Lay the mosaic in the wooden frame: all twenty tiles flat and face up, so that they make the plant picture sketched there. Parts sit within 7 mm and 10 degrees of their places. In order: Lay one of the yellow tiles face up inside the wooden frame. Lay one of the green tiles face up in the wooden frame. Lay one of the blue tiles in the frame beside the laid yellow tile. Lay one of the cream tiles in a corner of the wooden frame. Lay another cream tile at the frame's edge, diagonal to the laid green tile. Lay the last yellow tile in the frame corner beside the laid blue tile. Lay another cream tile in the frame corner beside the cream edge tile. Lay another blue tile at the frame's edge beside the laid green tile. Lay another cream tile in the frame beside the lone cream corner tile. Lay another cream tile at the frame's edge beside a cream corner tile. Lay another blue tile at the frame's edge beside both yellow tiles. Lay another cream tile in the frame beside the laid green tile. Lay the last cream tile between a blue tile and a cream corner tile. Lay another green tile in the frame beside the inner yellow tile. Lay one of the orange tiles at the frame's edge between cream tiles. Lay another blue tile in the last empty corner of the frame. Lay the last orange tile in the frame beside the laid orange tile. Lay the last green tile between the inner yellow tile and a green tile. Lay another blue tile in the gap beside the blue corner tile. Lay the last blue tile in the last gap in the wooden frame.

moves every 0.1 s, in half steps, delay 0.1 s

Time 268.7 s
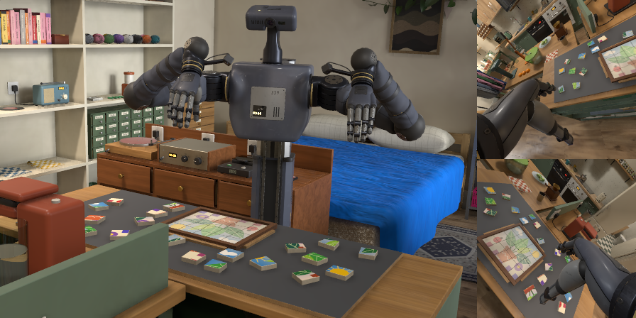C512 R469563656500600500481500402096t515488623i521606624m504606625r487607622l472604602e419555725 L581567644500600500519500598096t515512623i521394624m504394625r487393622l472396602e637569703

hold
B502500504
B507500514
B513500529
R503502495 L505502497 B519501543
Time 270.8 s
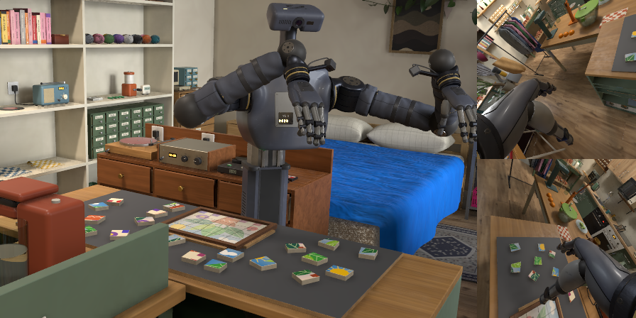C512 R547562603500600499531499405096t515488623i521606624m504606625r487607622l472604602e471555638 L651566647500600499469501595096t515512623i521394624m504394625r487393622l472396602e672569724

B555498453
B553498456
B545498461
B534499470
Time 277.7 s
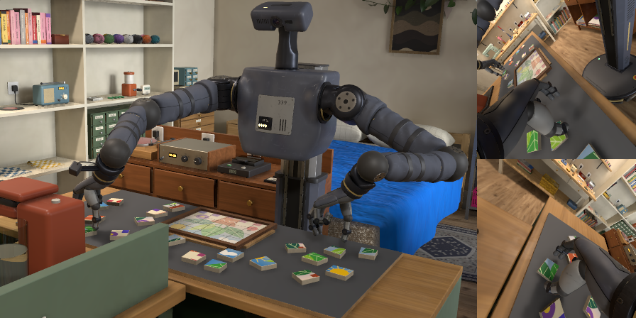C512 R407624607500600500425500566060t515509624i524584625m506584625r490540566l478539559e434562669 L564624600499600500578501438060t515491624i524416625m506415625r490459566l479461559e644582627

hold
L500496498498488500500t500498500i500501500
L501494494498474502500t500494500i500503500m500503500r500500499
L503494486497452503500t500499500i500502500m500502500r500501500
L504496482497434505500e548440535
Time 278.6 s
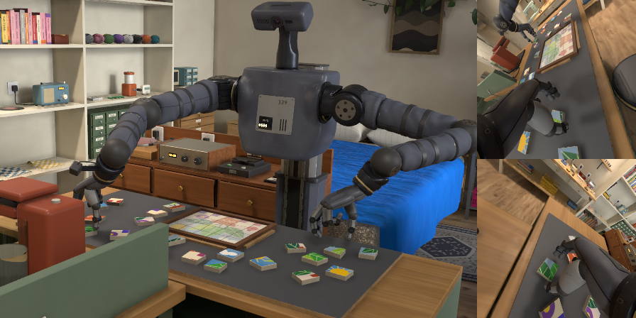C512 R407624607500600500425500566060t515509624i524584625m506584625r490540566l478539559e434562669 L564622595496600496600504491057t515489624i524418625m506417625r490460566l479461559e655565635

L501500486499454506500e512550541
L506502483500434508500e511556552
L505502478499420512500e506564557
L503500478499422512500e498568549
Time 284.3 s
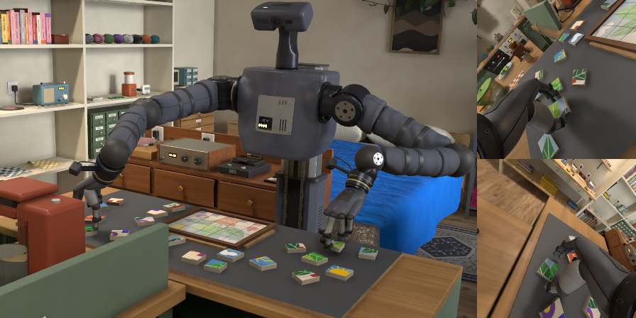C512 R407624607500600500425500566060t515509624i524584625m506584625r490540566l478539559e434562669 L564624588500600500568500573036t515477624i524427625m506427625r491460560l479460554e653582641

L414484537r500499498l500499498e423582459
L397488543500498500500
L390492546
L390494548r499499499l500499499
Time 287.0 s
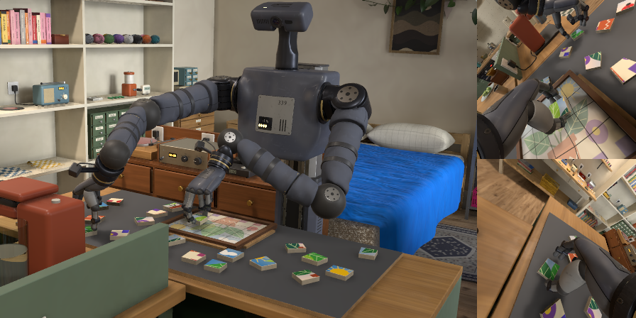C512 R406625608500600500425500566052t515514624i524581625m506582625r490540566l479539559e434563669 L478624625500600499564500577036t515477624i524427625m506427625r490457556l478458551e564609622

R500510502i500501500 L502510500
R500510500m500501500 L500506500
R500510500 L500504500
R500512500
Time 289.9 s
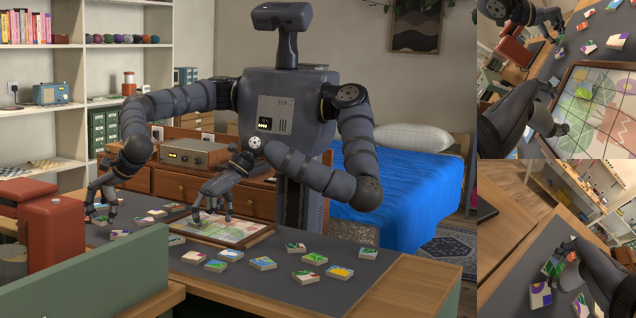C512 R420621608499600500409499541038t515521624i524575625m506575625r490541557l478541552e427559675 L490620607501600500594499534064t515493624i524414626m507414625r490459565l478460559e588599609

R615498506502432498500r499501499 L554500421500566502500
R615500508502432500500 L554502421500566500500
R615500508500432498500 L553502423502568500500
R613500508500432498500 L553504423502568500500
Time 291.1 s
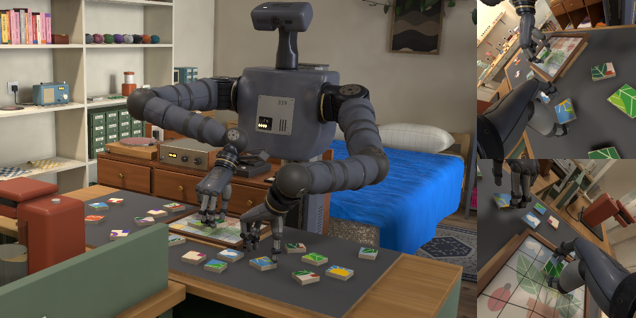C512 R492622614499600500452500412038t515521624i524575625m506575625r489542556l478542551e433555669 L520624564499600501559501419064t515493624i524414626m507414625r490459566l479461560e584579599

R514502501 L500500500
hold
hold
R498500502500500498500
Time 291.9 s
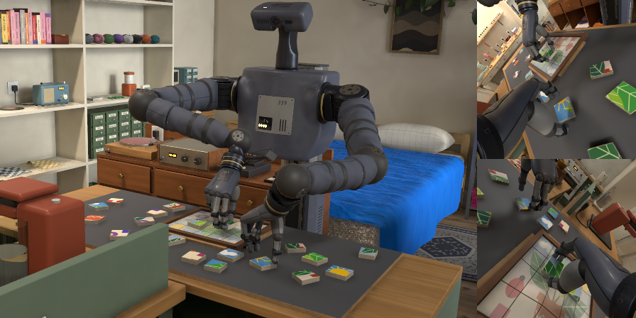C512 R497623614500600500460500408038t515521624i524575625m506575625r490542556l478542551e434556668 L520624564499600500558500419064t515493624i524414626m507414625r490459566l479461560e584579599

R502510498501502506500 L503516505t500492500i500503500m500504499r500500499l500500499
R502512498501502504500 L502520502t500497500i500501500m500501500r500501500l500499500
R502512500 L502518500t500492500i500504500m500504500r500500499l500499499
R500510500 L500514502t500502500i500500499m500500501r500500501l500500501
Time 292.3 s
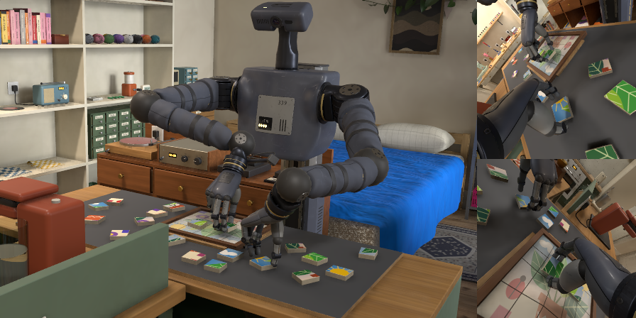C512 R497625614497600501459499409038t515521624i524575625m506575625r489542556l478542551e436556667 L520627564499600500558500419057t515488624i524416626m507416625r490460565l479461559e584580599

R500506500 L500508502
L500504502i500499500m500499500
L500502500
hold
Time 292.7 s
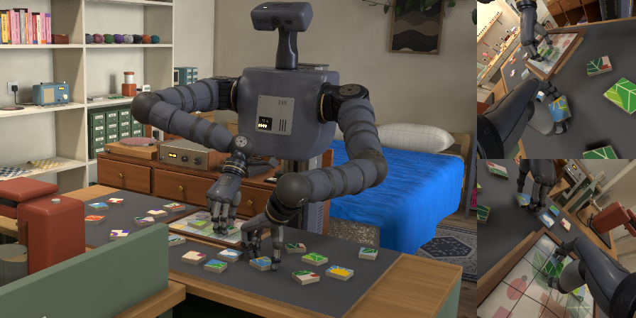C512 R497626614497600501459499409038t515521624i524575625m506575625r489542556l478542551e436557667 L520629565500600500558500419058t515489624i524416625m507417626r490460566l479461560e584581600

hold
R498502500t502511498i499495499m500494498r500501500 L498500500t500495500i500504500m500504500
R500504500t500504500i500498500m500498500r500501500 Lt500489500i500511500m500511500
Rt500499500i500501500m500501500r500499500 L498500500t500495500i500502500m500502500r500500499l500500499
R500500502t499498500i500502500m500502500r500499500 Lt500490499i500504500m500505499r500500497l500500498
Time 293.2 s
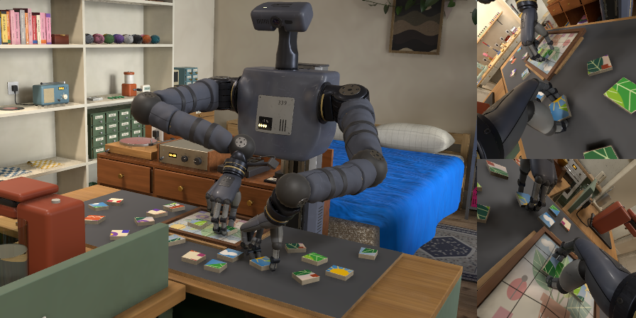C512 R497627614497600500459499409040t516521624i524575625m506575625r490543556l478542551e436557667 L520629564499600500558500419046t515484624i524423626m507423626r490460566l479461560e583581600

R500498502t500497500i500503500m500503500 Lt501485497i499506499m499506498l501500497
R500494500t500496500i500504500m500504500 Lt501485497r500500497
R500482500t500489500i500509500m500509500r500500503l500499504 L500498500t501486497i499509498m500509498r500500497l501499497
R498474502i500507500r500499504l500499503 L500494500i499509499r500500497
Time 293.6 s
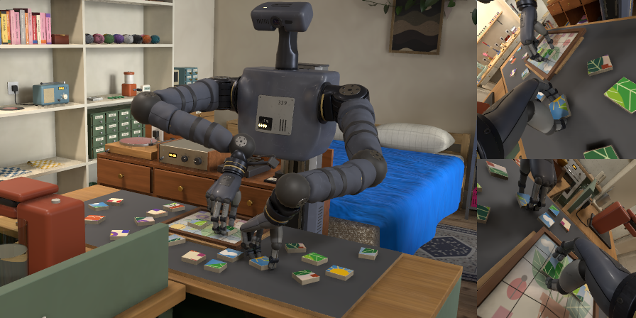C512 R497626614497600501459499409047t515517624i524579625m506579625r490542556l478541551e436557667 L520629564500600500558500419043t516480624i523422625m506423625r490460563l479461557e583581600

R485476505500504500500r500499507l501498506 L500484500t500486498r500500497l500500498
R465482509500512500500l500500503e475496519 L498472502r500500497l500500498
R431486518500522500500r500499504l500500503 L492470509500498500500l500500498
R400490528500530500500r500500502l500500502 L481472521500496500500t501484497r500499497l500499498
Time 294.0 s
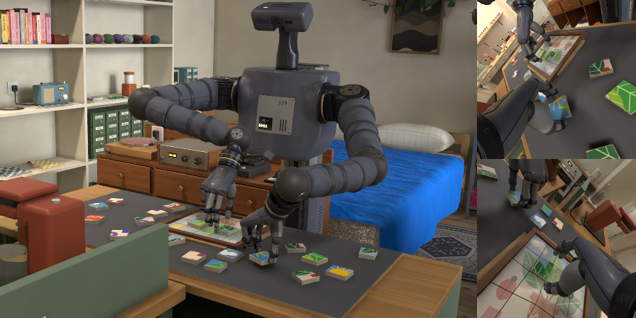C512 R491621615497600501453499412062t515508624i524585625m506586625r490541563l478540557e433555669 L520625564499600500558500419043t515481624i523424625m507424625r490460559l479460554e584580599

R383492530498534500500r500500502 L465476538500492500500
R381496532498536500500r500500502 L450482553500488500500
R380498534500536500500l501500501 L442488561500486500500r499499499l500499499
R381500532500536500500 L441492565500486500500e495514505
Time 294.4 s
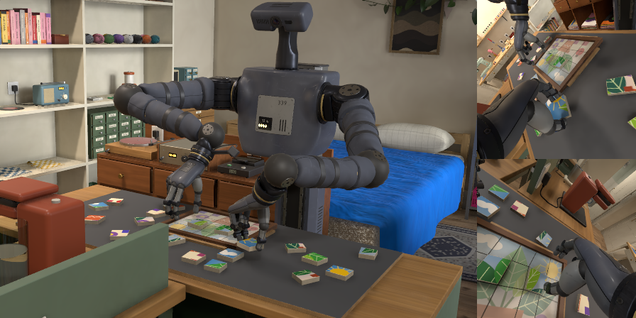C512 R466620622498600500432499427063t515508624i524585625m506586625r490540566l478540558e420553683 L511620574500600500564500423043t515481624i523424625m507424625r490459557l479459552e585581600

R379500531500536500500 L441496565502486500500e493512505
R379500531500536500500l500499501 L439498565502486500500r500498499l500499499
R381500532498538500500 L439500565500486500500
R381500532498538500500 L439500565500486500500
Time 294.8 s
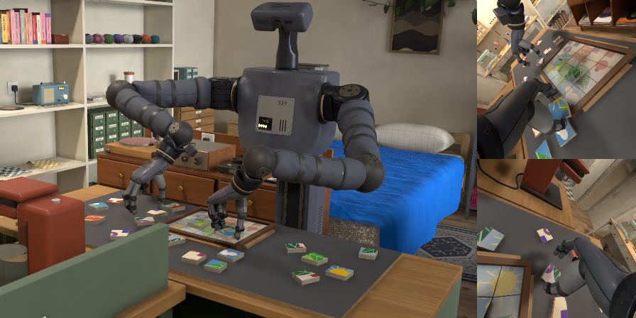C512 R439620629499600500414499448063t515508624i524585625m506586625r490540566l479539559e411553700 L497620588500600500572500430043t515481624i523424625m507424625r490457556l478458551e583585601

R381500532500536500500 L439502565500486502500
R381502532500536500500 L440502563500486502500
R381506532500536500500 L442504563500486500500
R383510530500536500500 L442506563502486500500
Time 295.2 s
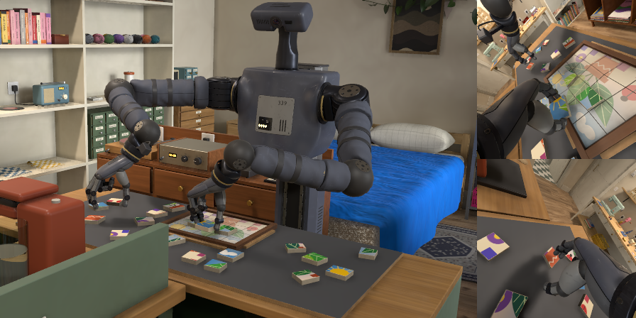C512 R412620636500600500403500475063t515508624i524585625m506586625r490540566l478539560e406553714 L484620602500600500579500439043t515481624i523424625m507424625r490457556l478458551e576588603

R396510529500532500500 L447510558502488502500
R411510524500526500500 L455510548500490502500
R439508516500518502500 L471506531500492500500
R468506507500510502500 L484504517500496500500
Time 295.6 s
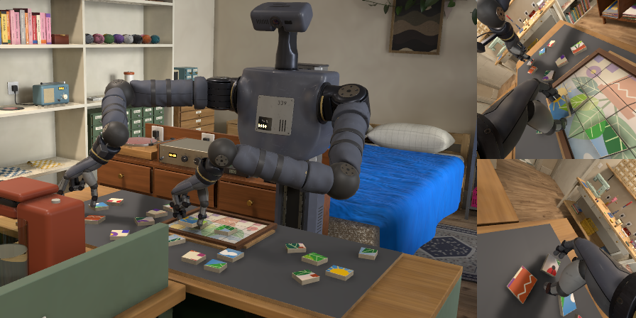C512 R390623642501600500400501497063t515508624i524585625m506586625r490540566l478539560e405554721 L473622614500600500584500446043t515481624i523424625m507424625r490457556l478458551e569591606

R487504503 L494504507
R498500502500502500500
hold
hold
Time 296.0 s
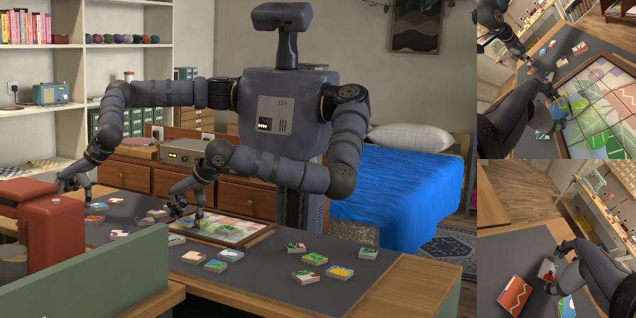C512 R388623643500600500400500500063t515508624i524585625m506586625r490540566l478539560e405554721 L472623616500600500585500447043t515481624i523424625m507424625r490457556l478458551e567592607

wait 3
L500504500
L500510500500502498500
L500514500
L500514500
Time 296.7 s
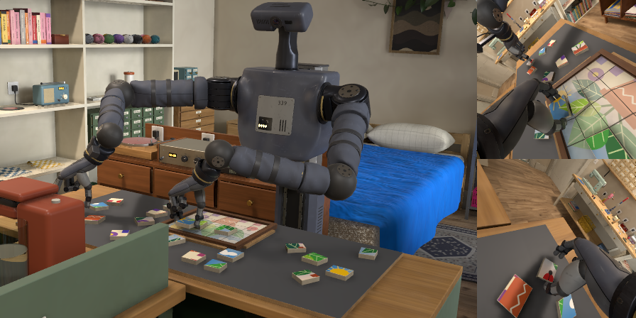C512 R388623643500600500400500500063t515508624i524585625m506586625r490540566l478539560e405554721 L472624615500600500584500446043t515481624i523424625m507424625r490457556l478458551e567592607

L502510500
L502506500
hold
L500502500
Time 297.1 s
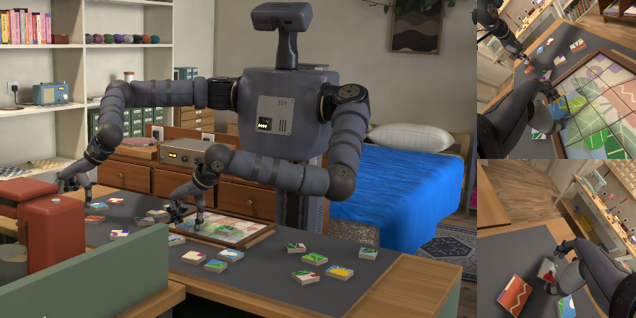C512 R388623643500600500400500500063t515508624i524585625m506586625r490540566l478539560e405554721 L472626615501600501584500446043t515481624i523424625m507424625r490457556l478458551e567593608

hold
hold
hold
L500500500t501492499i500504500m500503500
L500502500t499500500i500501500m500501500
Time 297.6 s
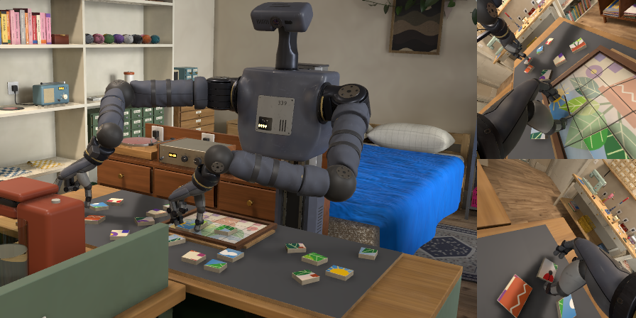C512 R388623643500600500400500500063t515508624i524585625m506586625r490540566l478539560e405554721 L472627615501600500584500446043t515481624i523423625m507424625r490457556l478458551e567593608

Lt500502500i500499500m500499500
Lt500503500i500497500m500497500
L500498500t500503500i500496500m500496500e503492497
L500492500t500507500i500493500m500493500r500501502l500501501
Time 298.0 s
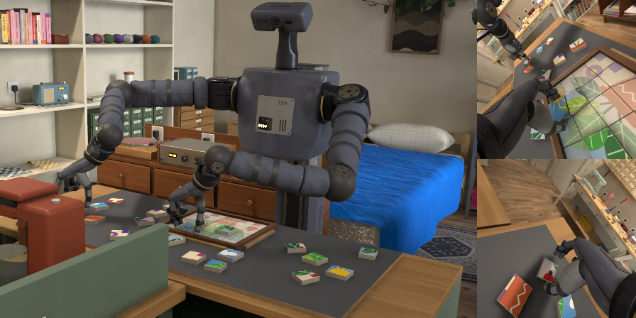C512 R388623643500600500400500500063t515508624i524585625m506586625r490540566l478539560e405554721 L472627615500600501584500446048t515484624i524421626m507421625r490457556l478458551e567593608

L502482500i500495500m500495500r500500504l501502505
L498476502r500501504l500501503
L484476497500492500500r500503504l501502505
L465480491500482500500r500503504l500500503
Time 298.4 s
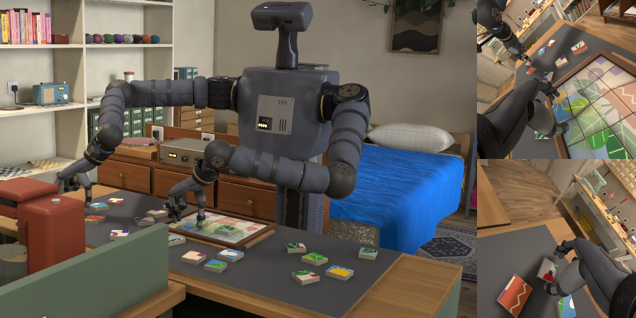C512 R388623643500600500400500500063t515508624i524585625m506586625r490540566l478539560e405554721 L471623615500600500585500447060t515490624i524416626m507416625r490458560l478459554e567591607

L430486481500468500500r500500503
L400492472500454500500r500499503l500500502
L384500469500446502500r500500502
L380506468498444502500r500500502
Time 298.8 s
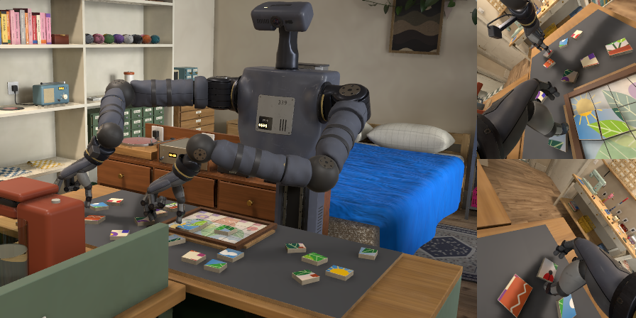C512 R388623643500600500400500500063t515508624i524585625m506586625r490540566l478539560e405554721 L454620610501600501596500472060t515491624i524416626m507416625r490459564l478460558e556587608

L392508471498450502500r500500502l501500501e412452530
L409510476498458502500r500500501e423440526
L439510481498470502500l501501501e444454523
L466506489498482502500e468476518
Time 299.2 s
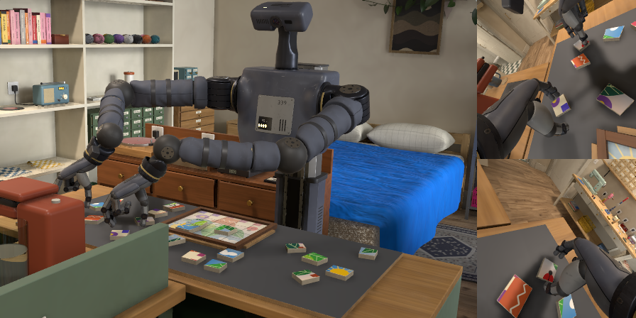C512 R387623643500600500400500500063t515508624i524585625m506586625r490540566l478539560e405554721 L432623605501600501600499506060t515491624i524416626m507416625r490459566l479460559e536578616

L485502493500490502500e488488508
Le498498502
hold
hold
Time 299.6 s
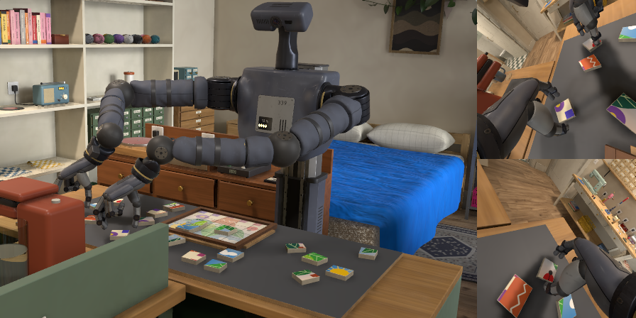C512 R388623643500600500400500500063t515508624i524585625m506586625r490540566l478539560e405554721 L429623603500600501599500513060t515491624i524416626m507416625r490460566l479461560e531574618

R500500500
hold
hold
L500510502500502500500t500497500i500503500m500502500
L499518504t500495500i500502500e500500502
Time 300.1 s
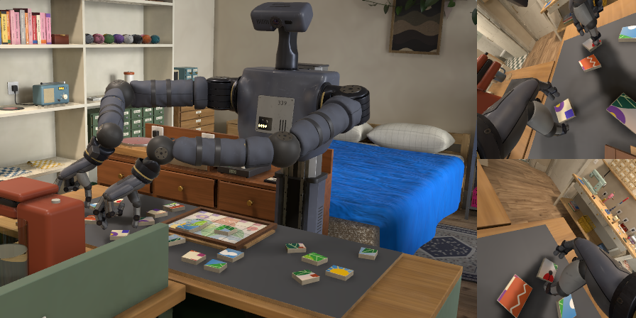C512 R388623643500600500400500500063t515508624i524585625m506586625r490540566l478539560e405554721 L429623603500600500599500513060t515491624i524416626m507416625r490460566l479461560e532575618

L499520504500502500500t500498500i500502500e500496500
L502518500t500495500i500502500m500503500e500496498
L502514500t500501500i500501500m500501500
L500510500
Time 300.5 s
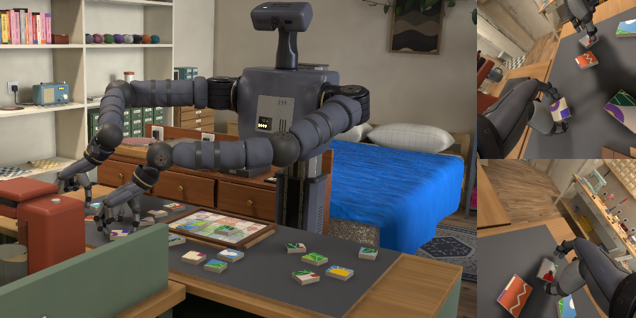C512 R388623643500600500400500500063t515508624i524585625m506586625r490540566l478539560e405554721 L429628604500600500599500511053t515486624i524419626m507419625r490460566l479461560e531574618

L500506500e498496500
L500502500e501490496
hold
hold
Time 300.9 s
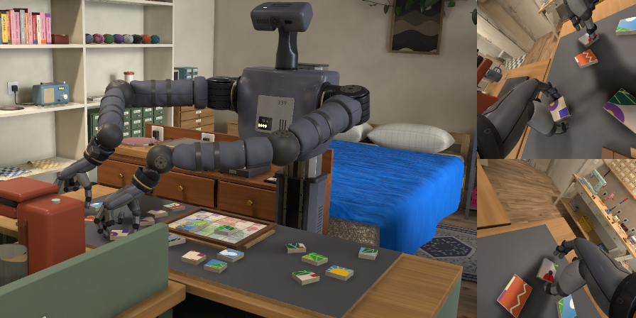C512 R388623643500600500400500500063t515508624i524585625m506586625r490540566l478539560e405554721 L429629604500600500599500511055t515488624i524419626m507419625r490460566l479461560e531574618

hold
L500500498t500492500i500508500m500509500
Lt500498500i500501500m500501500
Lt501492499i500503499m500503499r500500499l500500499e500492498
Lt500496500i500506500m500505500r500500501l500499500
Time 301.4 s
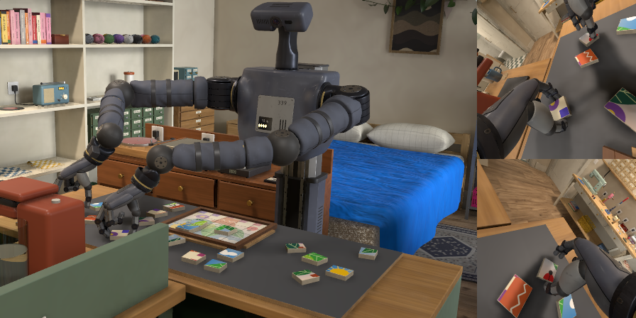C512 R388623643500600500400500500063t515508624i524585625m506586625r490540566l478539560e405554721 L429629604500600500599500511046t515484624i524423626m507424625r490460566l479461560e531573618

Li500505500m500505500
Lt500502500i500501500m500501500r500500501l500500501
L500498498t500494499i500500499m500500499r500500499l500500499
L500494498t501487498i500503499m499503499r500500497l500500497
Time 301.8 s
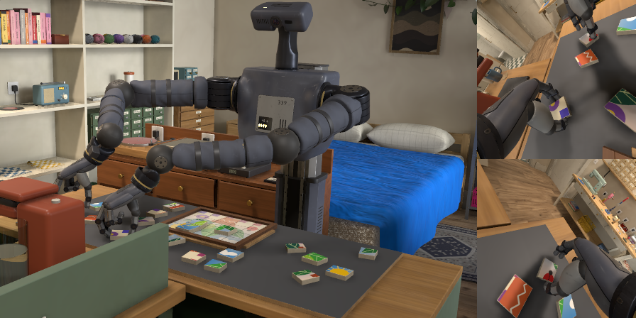C512 R388623643500600500400500500063t515508624i524585625m506586625r490540566l478539560e405554721 L429629604500600500599500511043t515483624i524425625m507425625r490460567l479461560e531572618

L502482500t501483497i499506499m499506498
L503472503t501486497i499507499m500507498r500500497l501500497e507480487
L512470511500494500500t501486497i499509499m500509498r500500497l501499498
L524472523500486500500r500500497l501499498
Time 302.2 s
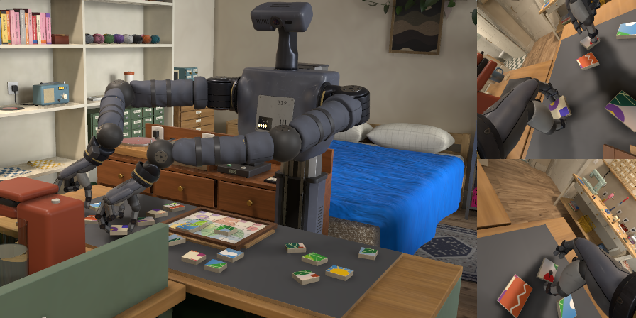C512 R388623643500600500400500500063t515508624i524585625m506586625r490540566l478539560e405554721 L429625604500600500599500512040t515479624i523424625m506424625r490460563l479460556e532570616

L547478541502476498500r500500497l500500498
L566484557505466497500r500500497l500500498e555498461
L577488570505458495500
L584492577505452495500t501485497m500507498r500499497l500499498
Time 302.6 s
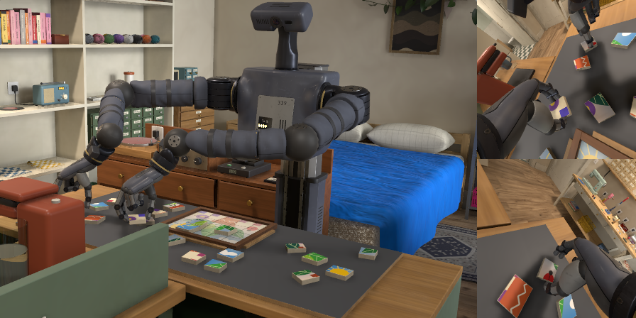C512 R388623643500600500400500500063t515508624i524585625m506586625r490540566l478539560e405554721 L441620614501600502595499532040t515480624i523425625m506425625r490460559l479460554e542568608

L587496580505450495500
L587500582506450493500e513506495
L589504580506452491500r499499499l500499499
L587506580504452491500e490512508
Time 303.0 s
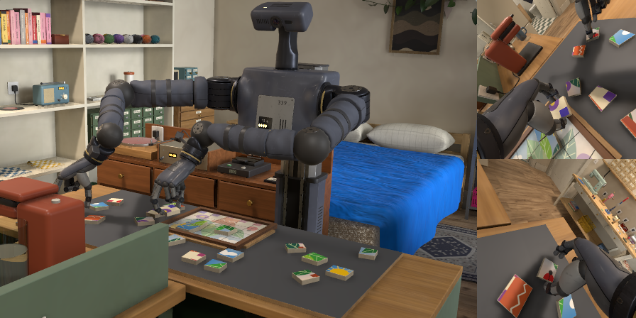C512 R388623643500600500400500500063t515508624i524585625m506586625r490540566l478539560e405554721 L460620632502600507576494565040t515480624i523425625m507425625r490459557l479459552e548569605

L580508574504454491500e481510512
L570508566504460493500r500499499e478514516
L551508548502472492500e481512514
L533506529501482494500e483502511
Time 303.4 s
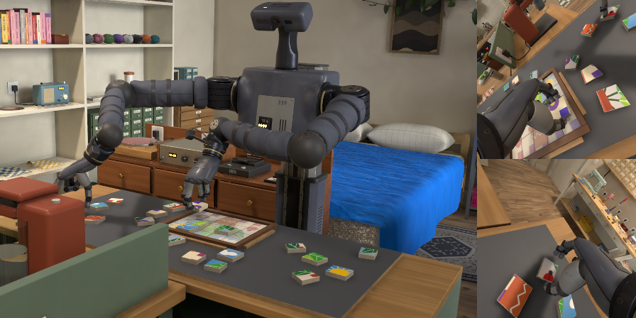C512 R388623643500600500400500500063t515508624i524585625m506586625r490540566l478539560e405554721 L477621647504599510552489585040t515480624i523425625m507425625r490458556l478458551e546572607

L515504515e489494506
hold
L500500500500500498500
L500500500
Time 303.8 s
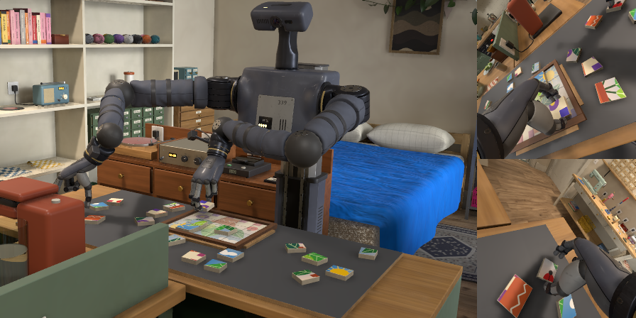C512 R388623643500600500400500500063t515508624i524585625m506586625r490540566l478539560e405554721 L479622650505599511546488588040t515480624i523425625m507425625r490458556l478458551e544572608

hold
hold
hold
R500508500500498500500t500502500i500499500m500499500 L500504502500500502500
R502516502500496500500t500507500i500497500m500497500r500500499l501501499 L500510502497500503500
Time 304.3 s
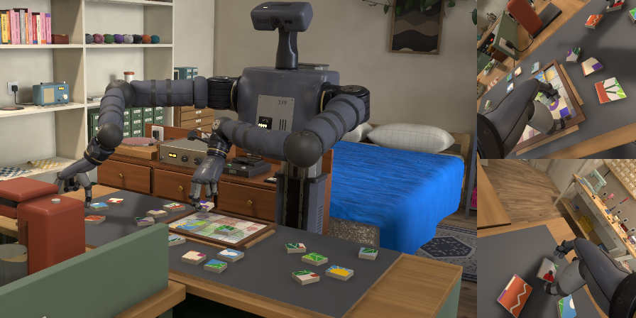C512 R388623643500600500400500500063t515508624i524585625m506586625r490540566l478539560e405554721 L479622650505599511546488588040t515480624i523425625m507425625r490458556l478458551e544572608

R502520502500496500500t500502500i500498500r501500500l501500500 L502512502
R500520500t500505500i500497500r500500499 L500512502500502502500
R500516500t499498500i500500501r500500501 L500510500
R500510500i500501500 L500506498
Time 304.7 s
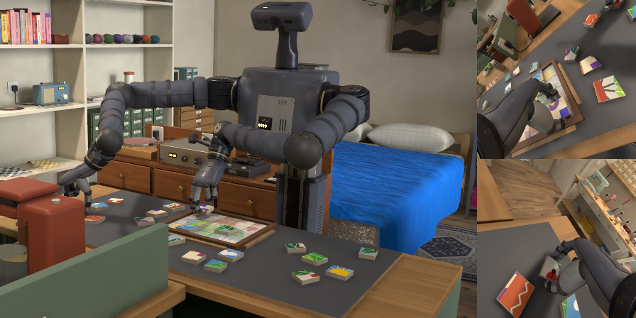C512 R388628643500600500400500498055t516513624i524583625m506583625r490540566l479539560e405556721 L479625651504599510547490588040t515480624i523425625m507425625r490458556l478458551e544573608

Ri500501500
R500502500t500499500
hold
hold
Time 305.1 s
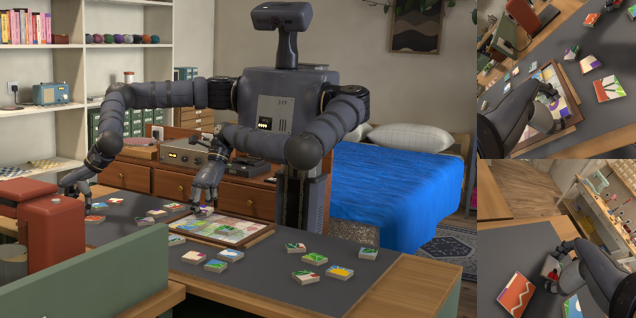C512 R388629643500600500400500498058t515510624i524583625m506583625r490540567l479539560e405556721 L479625650504599510547490588040t515480624i523425625m507425625r490458556l478458551e544574608

hold
R502498498t500509500i500492500m500492500 L500502500t500492499i500504499m500504499
Rt500503500i500499500m500499500r500500499 L500504500t500501500i500501500m500501500
R500500498t500508500i500497500m500497500r500500498l500501499 Lt500501500i500498500m500498500
R500500498t500504500i500495500m500495500r500500499l500501500 Lt500502500i500497500m500497500
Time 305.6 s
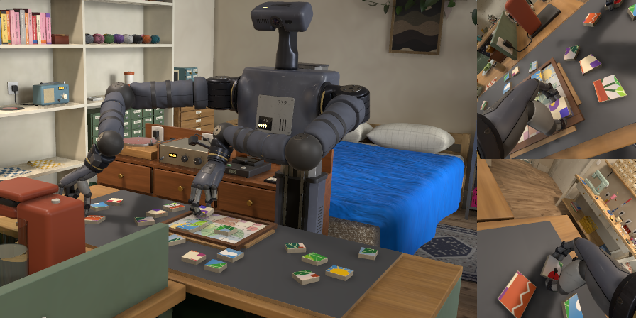C512 R388629643500600500400500498048t515515624i524579626m506579625r490540566l479539560e405556721 L479626650504599510547490588041t515481624i524425625m507425625r490458556l478458551e544574608

Ri500495500m500495500 L502496500t500503500i500496500m500496500
Rt500504500i500495500m500495500r500500501l500500501 L502492500t500508500i500493500m500493500r500501502l500501501
R500498500i500499499m500499499 L500484500t500511500i500491500m500491500r500503503l501502505
R500494500t501511498i499496499m500497499r500501498l500500498 L502476498r500502506l500501503
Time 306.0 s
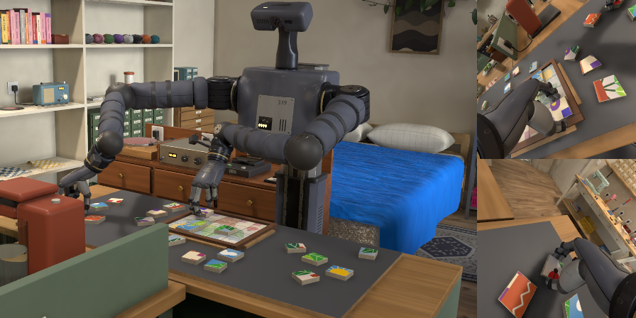C512 R388629643500600500400500498044t515517625i524576626m506576626r490540566l479539560e405556720 L479625650504599510547490588053t515487624i524419625m507419625r490458557l478459552e545574608

R500482500t501517497i499493499m500494498r500500497 L510478490500504502500i500496500l501502504
R502472500l501500497 L521484476500512502500r500500503l501502503
R517470497500496500500t501516497i499491499m500492498r500500497l501501497e499484504 L543490452500526502500r500500502
R539472492500492500500r500500497e498480498 L562494429499536504500r500500502l500500502
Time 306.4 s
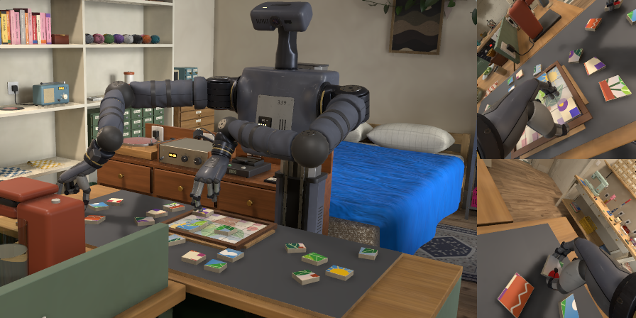C512 R388625643500600500400500498042t515520624i524577625m506576625r490540563l479540557e405555721 L483621647503600509553491584065t515493624i524413625m507413625r490460562l479461557e548571605

R573476485500484502500r500500497l500500498e501488488 L572496419499540504500r500500502e648472450
R605482479502478500500r500500497l500500498 L577496418499542504500r500500502l500500501e661466465
R618486476500474500500 L575496416499544506500r500500502l500500501e665462486
R622494477500472500500r500501497l500501498 L575500418499544504500
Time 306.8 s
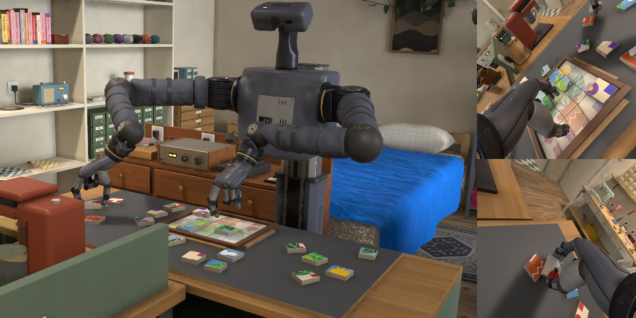C512 R406620639500600500401500484042t515519624i523576625m507576625r490540560l479540554e405552718 L498620629503600507577493563066t515494624i524413625m507413625r490460565l479461559e579564595

R622498477500472500500 L573500415499542504500
R622500475500474498500l500501498 L573502415500542502500
R620500476500474498500r499501499l500501498 L573500417498542502500
R617500478500474500500 L570500419497542503500
